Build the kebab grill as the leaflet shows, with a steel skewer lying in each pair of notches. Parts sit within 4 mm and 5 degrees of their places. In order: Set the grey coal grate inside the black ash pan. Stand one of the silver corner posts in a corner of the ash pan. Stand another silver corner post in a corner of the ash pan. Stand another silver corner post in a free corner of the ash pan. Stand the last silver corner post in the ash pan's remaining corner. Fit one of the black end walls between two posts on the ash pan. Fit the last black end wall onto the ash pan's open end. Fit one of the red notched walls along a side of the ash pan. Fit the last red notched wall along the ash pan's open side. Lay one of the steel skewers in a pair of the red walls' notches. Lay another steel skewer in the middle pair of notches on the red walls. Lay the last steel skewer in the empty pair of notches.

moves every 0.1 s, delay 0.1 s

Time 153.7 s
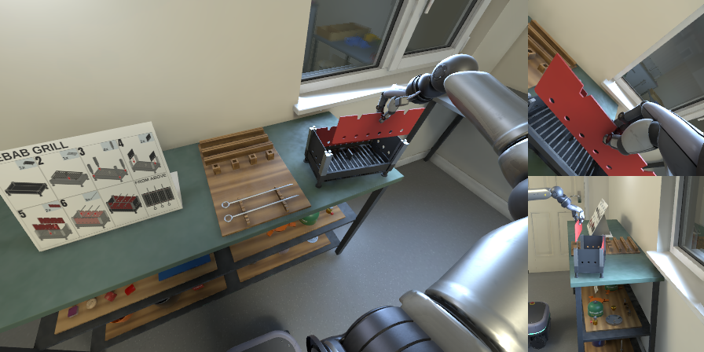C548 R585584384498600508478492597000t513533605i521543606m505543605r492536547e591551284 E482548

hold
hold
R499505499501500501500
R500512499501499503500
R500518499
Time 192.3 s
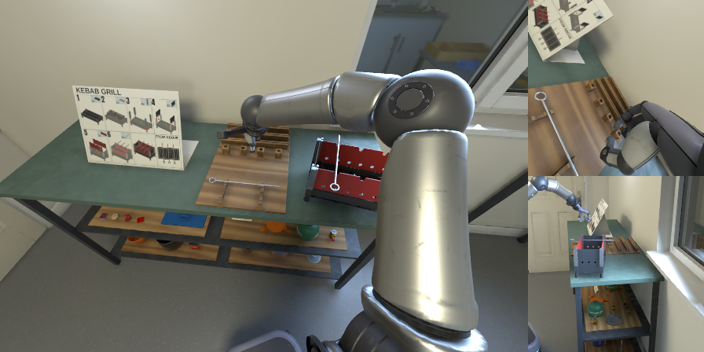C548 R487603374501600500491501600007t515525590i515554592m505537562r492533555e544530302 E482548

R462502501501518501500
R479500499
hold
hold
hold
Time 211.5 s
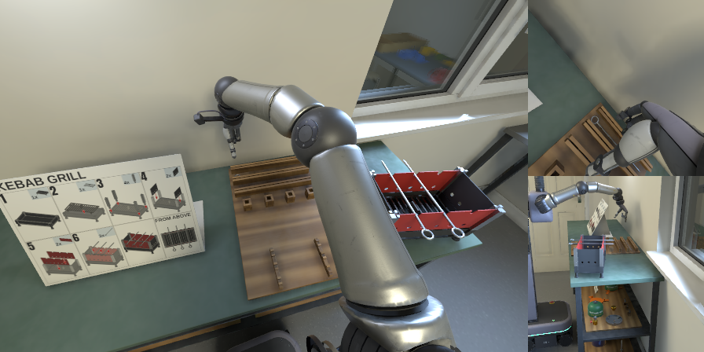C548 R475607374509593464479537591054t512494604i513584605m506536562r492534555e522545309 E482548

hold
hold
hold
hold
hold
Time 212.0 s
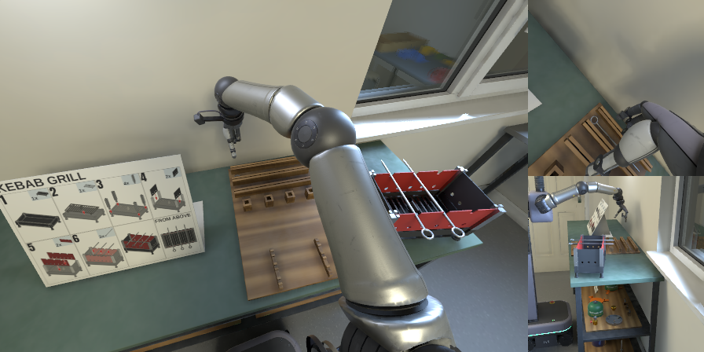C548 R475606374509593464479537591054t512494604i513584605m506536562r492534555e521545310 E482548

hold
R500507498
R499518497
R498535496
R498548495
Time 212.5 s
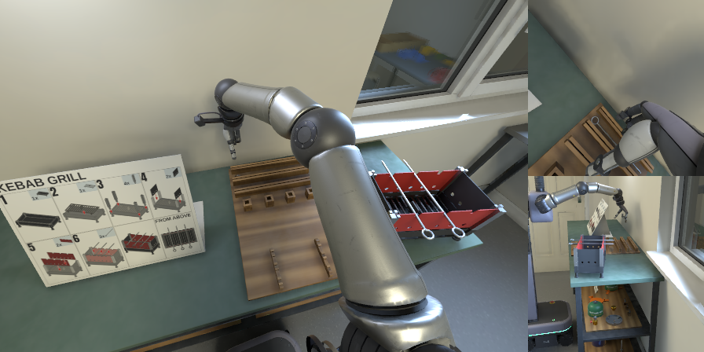C548 R474609374509593464479537591054t512494604i513584605m506536562r492534555e521546310 E482548

R498555494499499500500
R498555495
R498546496
R499535497
R500520498
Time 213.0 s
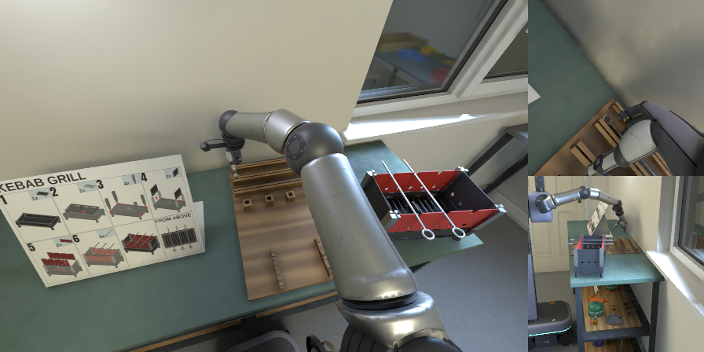C548 R474629373509593463478538590054t512494604i513584605m506536562r492534555e519554312 E482548

R500510498
hold
hold
hold
hold
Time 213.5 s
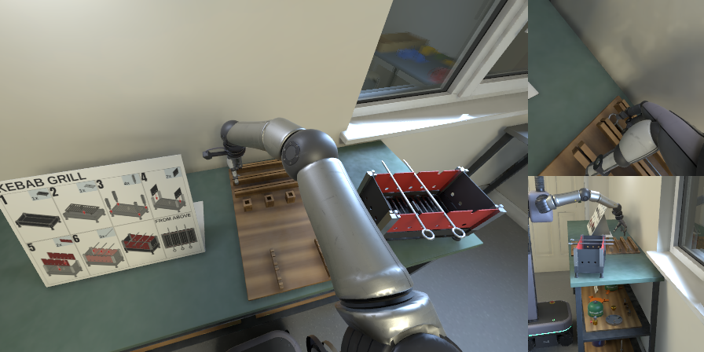C548 R474635372509593464478538590054t512494604i513584605m506536562r492534555e519557313 E482548

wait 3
R502505501
R505511502
R507516503
R506517503
R504516501
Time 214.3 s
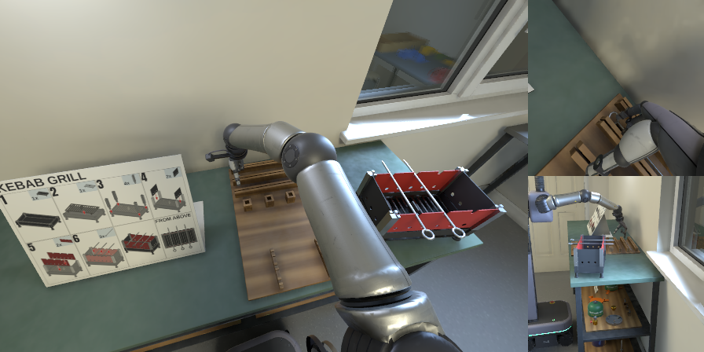C548 R475639373509593463478538590054t512494604i513584605m506536562r492534555e519559313 E482548

R502513500
R504508500
R508504501
R516500503
R523499504
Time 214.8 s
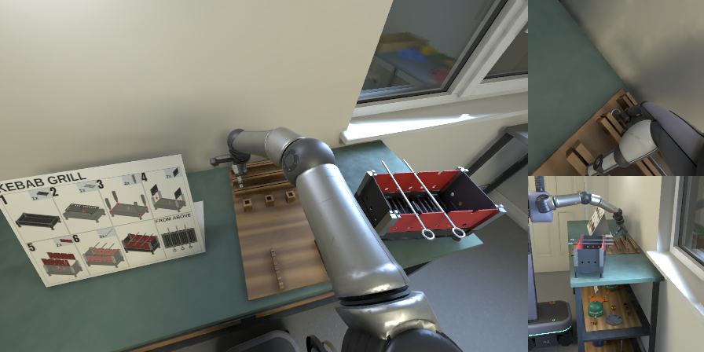C548 R478643374509593463478538590054t512494604i513584605m506536562r492534555e519562314 E482548

R530499506e523496503
R535499507
R538499507
R539499507
R539499507i499501500
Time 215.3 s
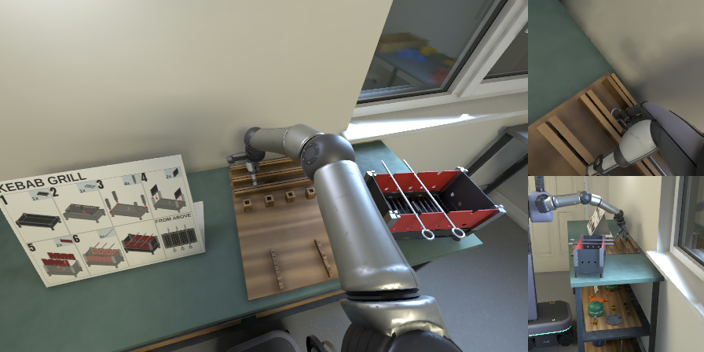C548 R491643377509593464478538590054t512494604i513584605m506536562r492534555e528561315 E482548

R539499508
R539499508
R539499508
R539499508
R539499507
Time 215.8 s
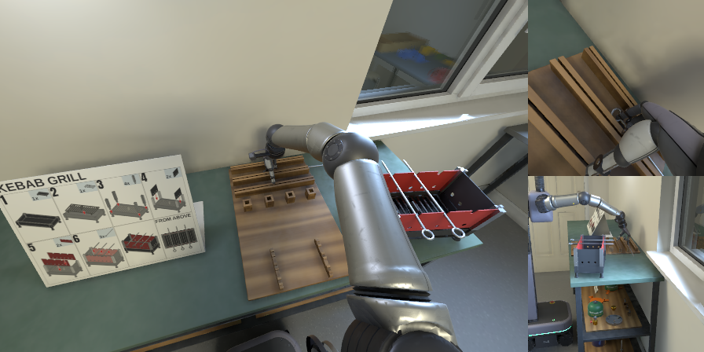C548 R507643381509593464478538590054t512494604i513584606m506536562r492534555e537560316 E482548

R539499507
R537499507i499502499
R530499506
R522498504
R515498502
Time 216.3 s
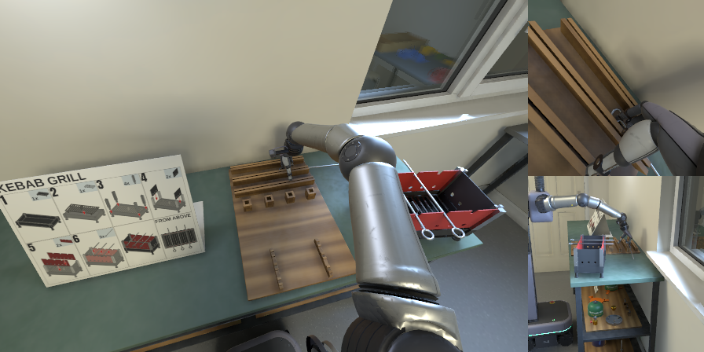C548 R521643385509593464478538590053t512494604i512582606m506536562r492534555e545562316 E482548

R511499501i500504498
Ri500504498
R504499500i500505497
Ri500506497
Ri500507496
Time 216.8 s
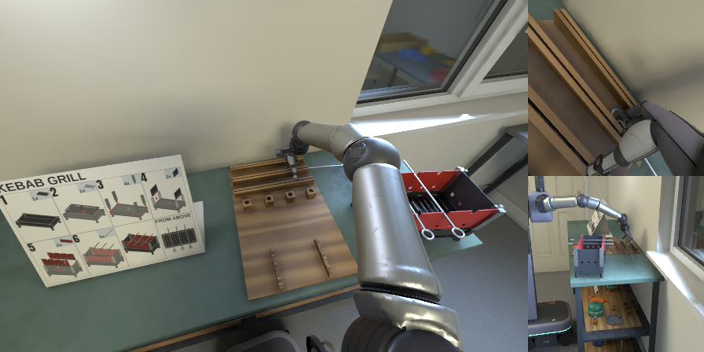C548 R525643385509593464478538590054t512494604i512583606m506536562r492534555e547563315 E482548

Ri500507496
Ri500504497
Ri500498501
Ri500496503
Ri500495503
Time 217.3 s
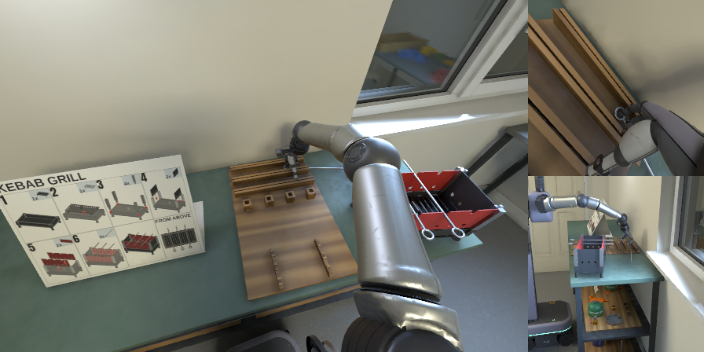C548 R526643385509593464478538590056t512494604i512589603m506536562r492534555e547563315 E482548

hold
hold
hold
hold
R498498499
R498496498
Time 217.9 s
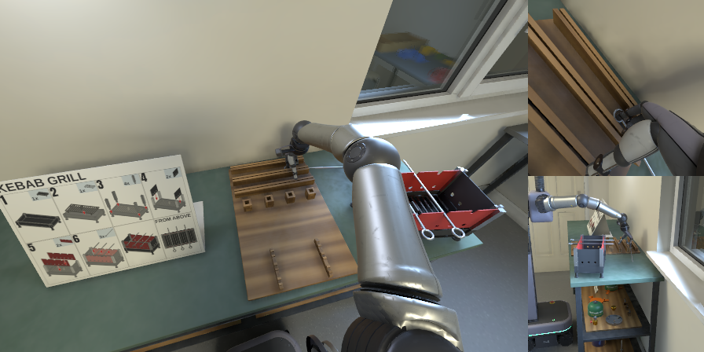C548 R525643385509593464478538590054t512494605i512585605m506536562r492534555e547563315 E482548

R498484498e506493498
R500472499501500501500t500503500i500497500e508485496
R509465504505502502500t500507497i500491494e515479492
R520468509511505503500t500511491i500489489e522478490
R536483517518508504500t500511487i500490486e530485489
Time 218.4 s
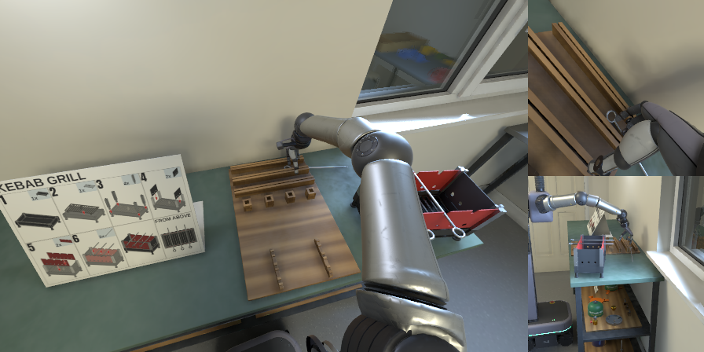C548 R527635386508594466479535591044t513500604i512576603m506536562r492534555e549559314 E482548

R547499522524511504500t501510489i501491491e533494489
R549514523525511504500t501510493i501490496e526503493
R543523521523510503500t501510497i501490499
R528526514515506502500t501510499i502488500
R514525507508503501500t500506500i500499500
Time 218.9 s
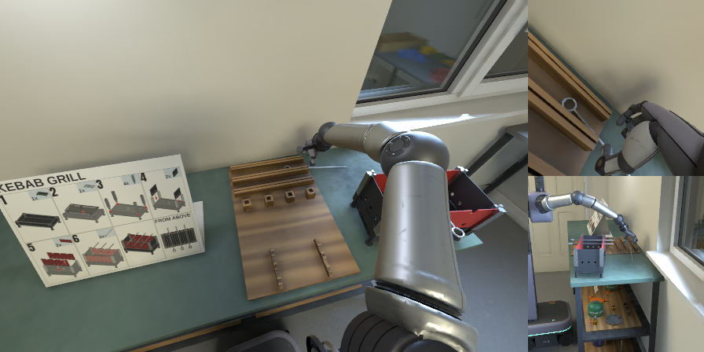C548 R543638396499600496491504600020t514516591i514560592m506536562r492534555e560556311 E482548

R505518502t500502499i500499499m500500499r500500499
Rt500500499i500497500m500500501r500500501
Rt500501500
Rt500503500r500500501
Rt500504500
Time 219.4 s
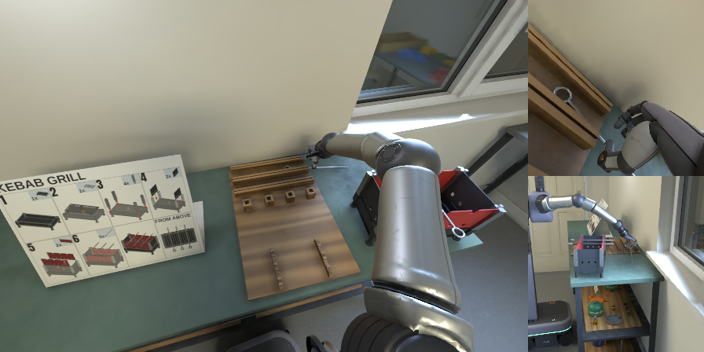C548 R546644398499600500493500600012t514521590i514555592m506536562r492534556e560561312 E482548

Rt500502500
Ri500497499m500500499r500500499
Rt500501500i500499500m499500500r499500500
Ri500498499r500500499
Ri500501500r500500501
Rr501500500
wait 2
R501505498500499502500
R502511497500498503500r499500500
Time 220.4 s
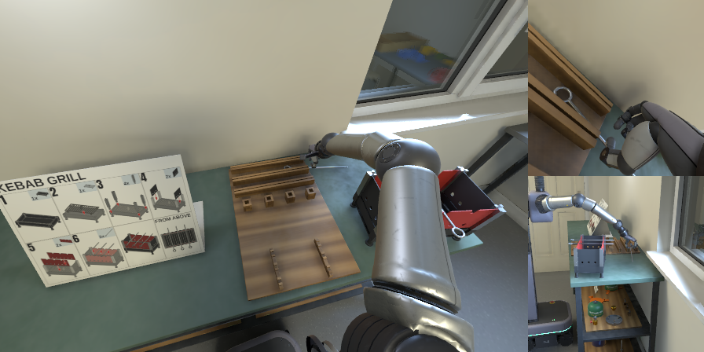C548 R546644398499600500493500600008t514525590i515553591m505536562r492534555e560561312 E482548

R503518498
R502520500500499502500
R500515500
hold
hold
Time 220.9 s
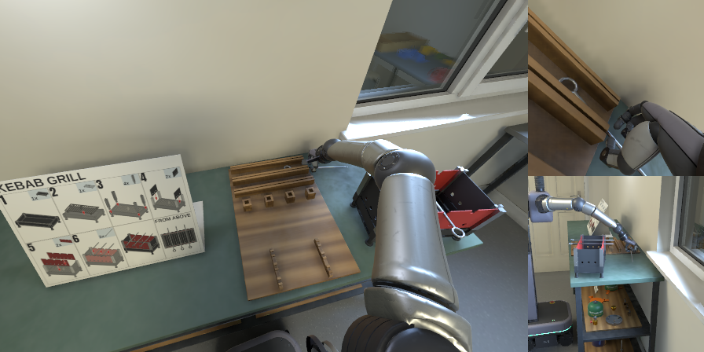C548 R547650398496600499491500600008t514525590i515553591m505536562r491534555e562567312 E482548

Rt500504500i500496500
hold
Rt500504500i500495500
Ri501495500
Ri501495500
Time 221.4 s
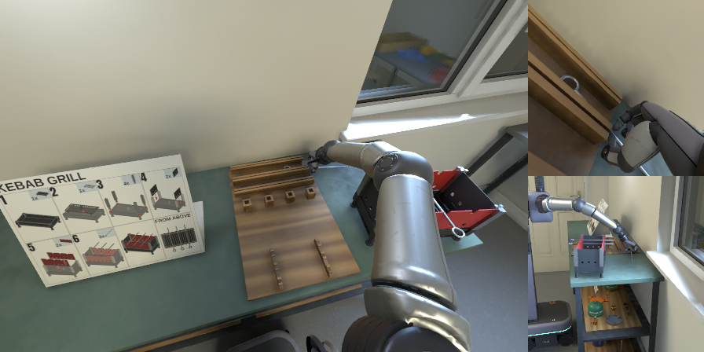C548 R547651398496600500491500600003t514528590i515550592m505536562r491534555e562568312 E482548

Rt501502500i501495500
Rt500503500i500495500
Rt500504500i499500500
Rt500499500i500499500
R500500499t501502499i501497498m500500499
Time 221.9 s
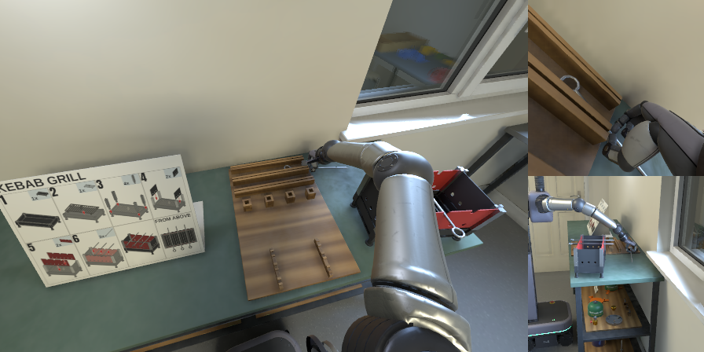C548 R547651398496600500491500600000t514530591i516545592m505536562r491534555e562568312 E482548

Rt501504497i501494496m501500498r500500498
Rt501505497i501494496m501500497
Rt501506497m500500497r500500497
Ri501494497m500500497
Rm500500497r500500498
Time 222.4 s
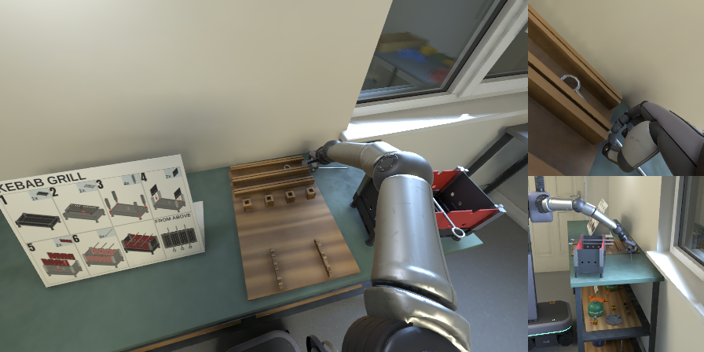C548 R547651398496600500491500600000t515530591i516544592m506536559r491534553e562568312 E482548

R499495499r500500498
R499489499m500500497r500500498
R498474499
R499456499m500500498r500501498
R500439497501498500500
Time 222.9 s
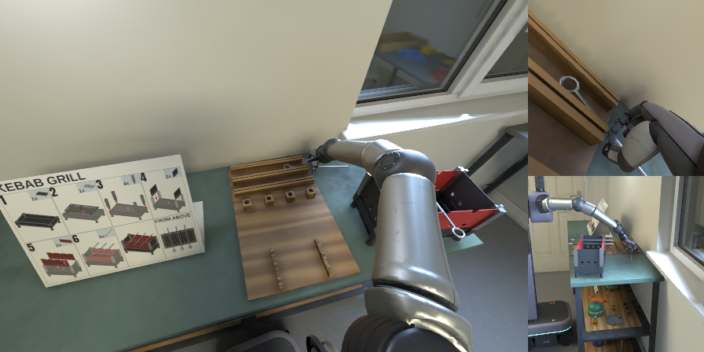C548 R547648398496600499491500600000t515530591i516544592m506536555r491534550e562566312 E482548

R502427493500495500500m500501498r500501498
R506426485500487500500e534470473
R511431475500477499500e546484467
R515442467500469499500r500501499
R518452463500464499500
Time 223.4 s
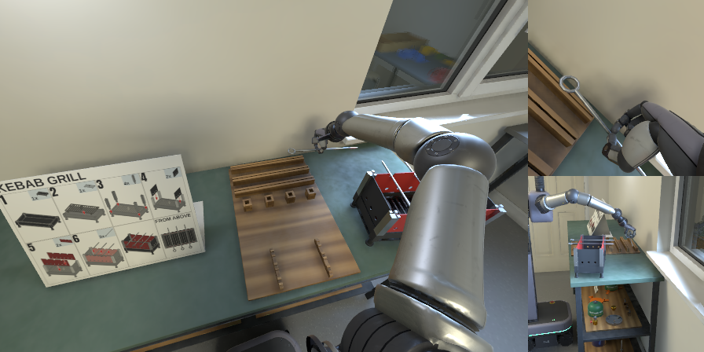C548 R549622394496600499479500598000t515530591i516544592m506537553r491535548e572552304 E482548

R518462462501462499500
R518470461501461499500
R518475461501461499500
R518477461500461499500
R519478462500461499500
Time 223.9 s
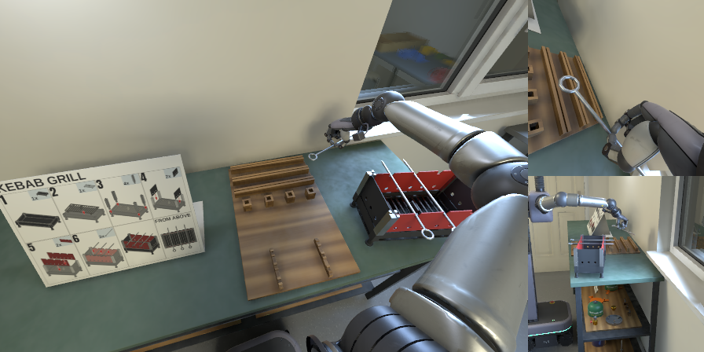C548 R556606380498600499433500575000t515530591i516544592m506537553r491536547e588556292 E482548

R519478462500461500500
R519479461501461500500
R518479461501461500500
R519479461501461500500
R518479462500462500500
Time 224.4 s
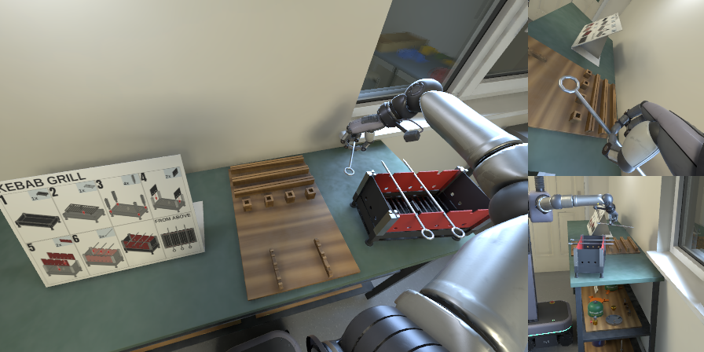C548 R564597364500600500404500529000t515530591i516544592m506537553r491536547e592558287 E482548

R516482466500466499500
R513485472500472499500
R509490481500481500500
R505494489
hold
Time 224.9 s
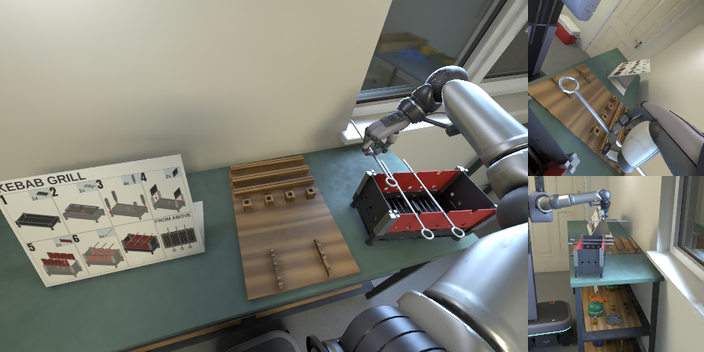C548 R571591352500600501401500485000t515530591i516544592m506537553r491536547e593558286 E482548

hold
R499499499500499499500
hold
hold
B500499500
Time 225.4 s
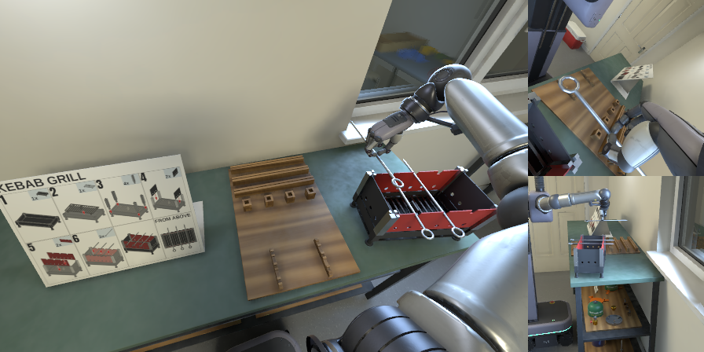C548 R572590351500600501402500481000t515530591i516544592m506537553r491536547e593558285 E482548

B497493497
B491481492
B485468487
B481457483
R504500498500500501500 B477450479
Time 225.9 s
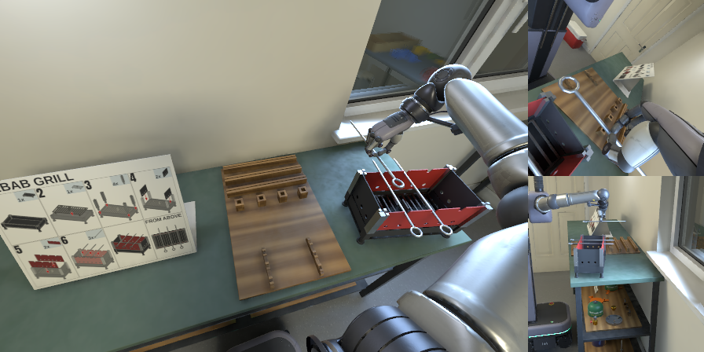C548 R573590351501600500402501481000t515530591i516544592m506537553r491536547e595558285 E482548

B475447478
B476448478
B478453480
R497498499 B482461483
B487471488
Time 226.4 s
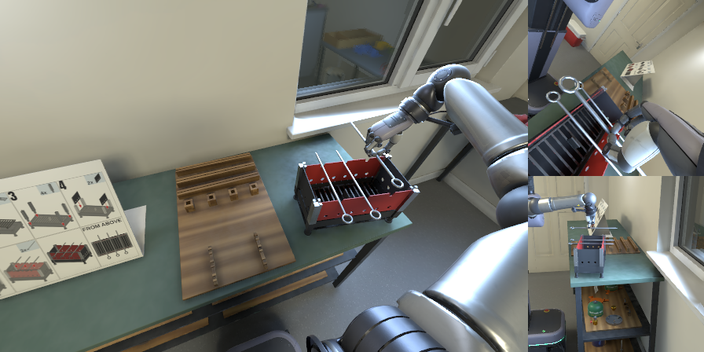C548 R571590351500600500402500481000t515530591i516544592m506537553r491536547e592558286 E482548

B493483493
hold
hold
hold
hold
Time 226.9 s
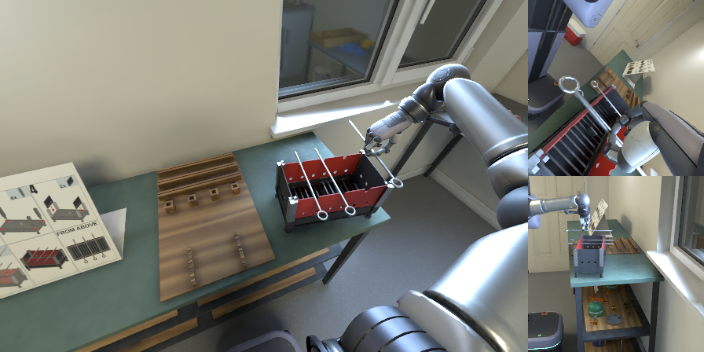C548 R571590351500600500402500481000t515530591i516544592m506537553r491536547e593558285 E482548

hold
Rt500507496
hold
hold
R496508500501499495500
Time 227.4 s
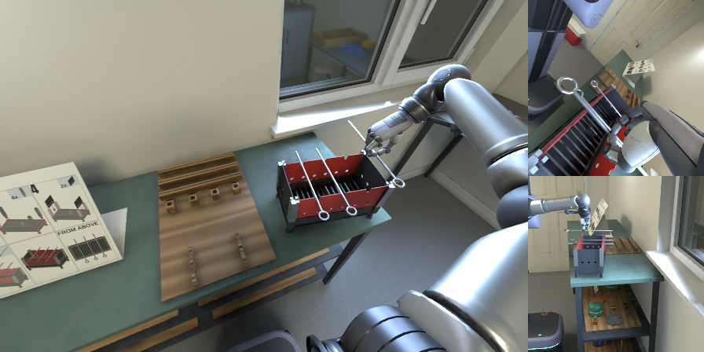C548 R572590351500600500402500481000t514530591i516544592m506537553r491536547e593558286 E482548

R494520501502498491500
R493535501502498488500
R493545501502499489500
R495545500
R497538499501499496500
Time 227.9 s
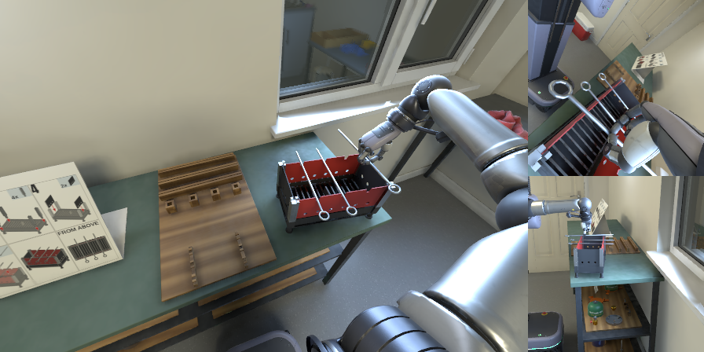C548 R570600351511599502403511479000t514530590i516544592m506537553r491536547e594559285 E482548

R498524499
hold
hold
hold
hold
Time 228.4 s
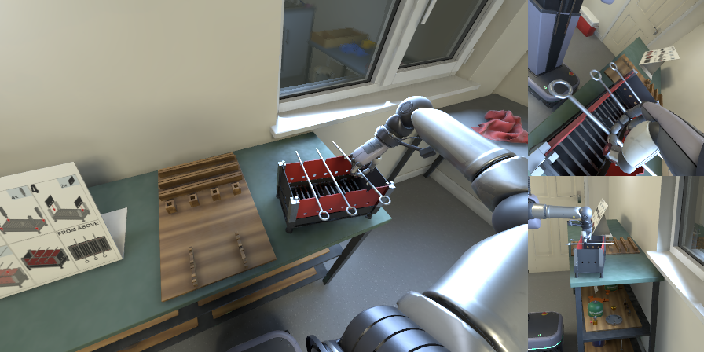C548 R570610351515599503404515478000t514530590i516544592m506537553r491536547e594562285 E482548

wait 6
R499499500
hold
hold
hold
R499501500500505501500
R499503499501509502500
R500507499501511503500
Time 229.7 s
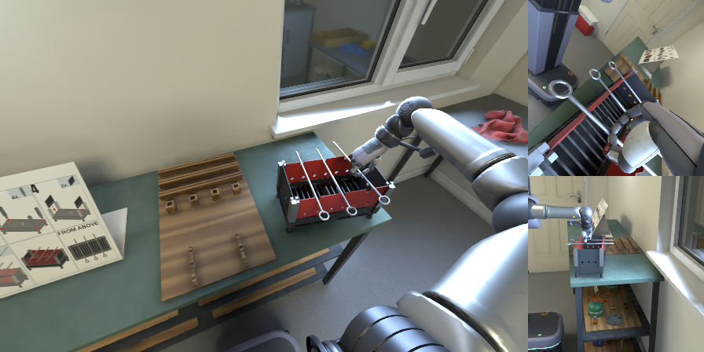C548 R570610352514599503403514481000t514530590i516544592m506537553r491536547e594562285 E482548

R500510498501510503500
R500512499501507502500
R499511499
R499508499
R499504499500501500500
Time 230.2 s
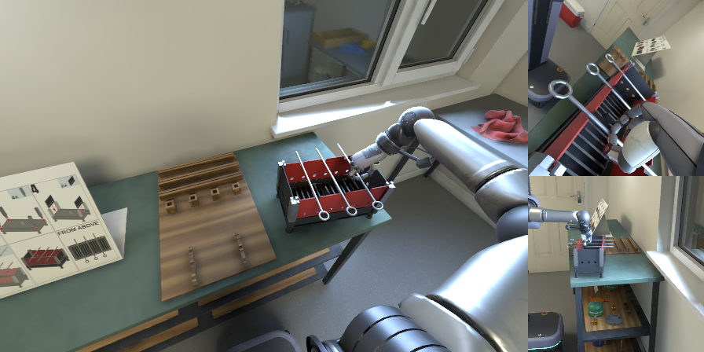C548 R570615351511599503401512492000t514530590i516544592m506537553r491536547e597565282 E482548

hold
hold
Rt502506497
hold
hold
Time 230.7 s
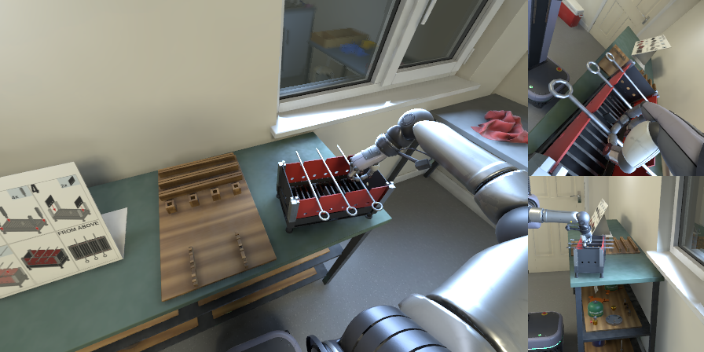C548 R570615351511599503401511492000t514530590i516544592m506537553r491536547e597565282 E482548

Rt501503499i501497499
Rt499500500i500499500
Rt500498500i500502500
Rt500497500i499503500
Rt500495500i499505500
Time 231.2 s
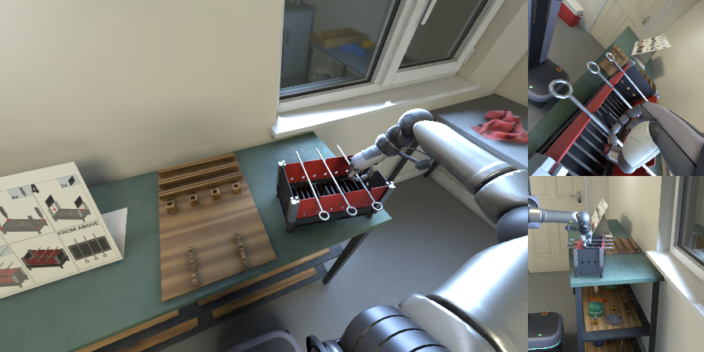C548 R570615351511599503401511492000t514529590i516545592m506537553r491536547e597565282 E482548

Rt500497500i499507500m500499502r500499502
Rt501499500i500505499m500500505r500499504
Rt501501500m500499506r500498505
R499494500t501499500i500503499m500499506r500499505
R499486500m500500505r500499504
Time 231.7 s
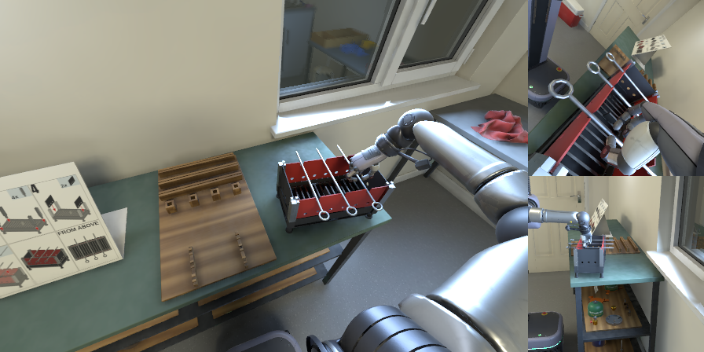C548 R570615351511599503401511492005t514527590i515552591m506536558r491534552e597565282 E482548

R499472499
R498457497r500500502
R496445491t499492500i499507500
R494438482
R491438474t499494500
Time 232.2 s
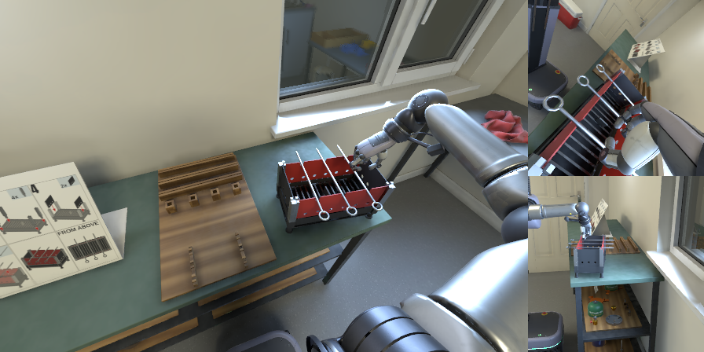C548 R569601350511599503401511492013t514522590i515558591m506537562r491534555e597563282 E482548

R490442468
R490451468
R491462473
R494475481
R496486490
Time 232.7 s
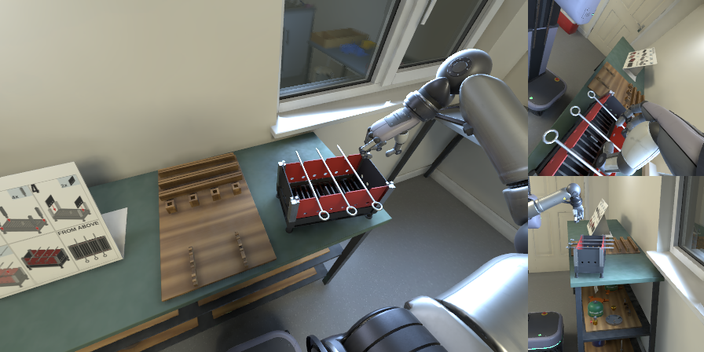C548 R566580339511599503401512492018t514518590i514561591m506537562r491534556e599564278 E482548

hold
hold
hold
hold
hold
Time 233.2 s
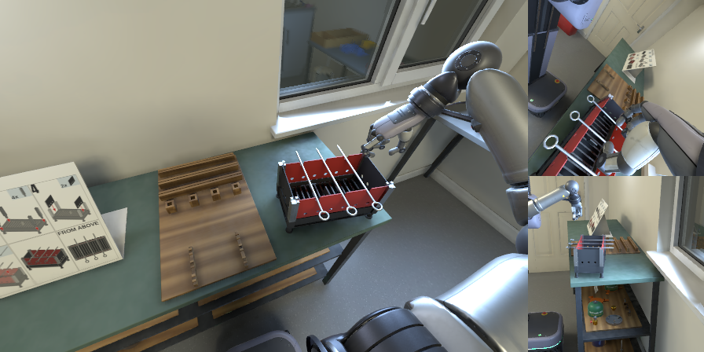C548 R566578337511599503401512492018t514518590i514561591m506537562r491534556e599564277 E482548

hold
hold
hold
hold
hold
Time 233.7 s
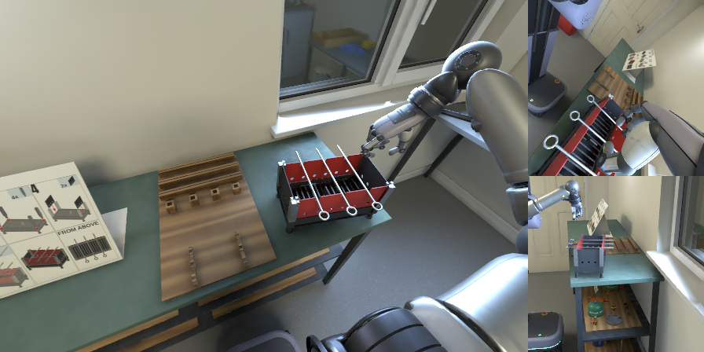C548 R566578337511599503401511492018t514518590i514561591m506537562r491534556e599564277 E482548

done
